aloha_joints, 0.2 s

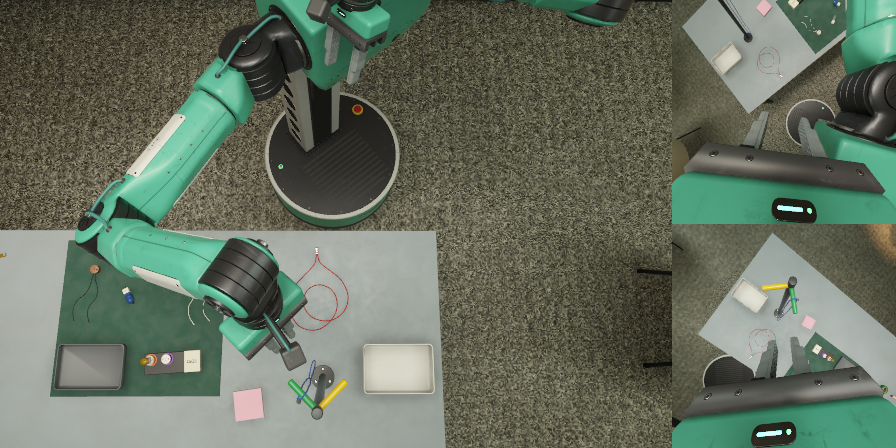R joints 100 73 -57 102 -96 115 15, 518 -511 604, 37 -12 -92, 12 -98 17, 20. L joints 120 -6 -58 111 -71 95 40, 229 -162 625, 18 -32 -93, -98 -7 -17, 45. Torso joints 761. Camera 544 -433 1325, -15 13 -98, 62 78 1
[2.095, -0.106, -1.004, 1.939, -1.246, 1.649, 0.696, 0.41, 1.741, 1.274, -0.992, 1.781, -1.670, 2.006, 0.268, 0.18, 0.761]

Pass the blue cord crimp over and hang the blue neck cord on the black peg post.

[2.095, -0.105, -1.004, 1.939, -1.246, 1.649, 0.696, 0.41, 1.769, 1.278, -1.016, 1.785, -1.651, 2.012, 0.277, 0.18, 0.760]
